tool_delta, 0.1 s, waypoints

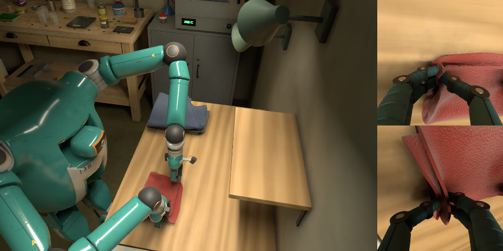R -70 948 558, 12 94 32, 23 -34 91, 1, tips 0 -7 141, 12 12 145, -12 12 145. L -28 940 717, 1 99 -13, -19 -12 -97, 0, tips 0 8 142, 12 -9 146, -12 -9 145. Base. Camera 1783, 2 66 75, 100 -3 0

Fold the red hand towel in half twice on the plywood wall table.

R499502495500498498499t500518490i500482491m500480491 L501500495496502500500t500478487i500521490m500519490 B500500500
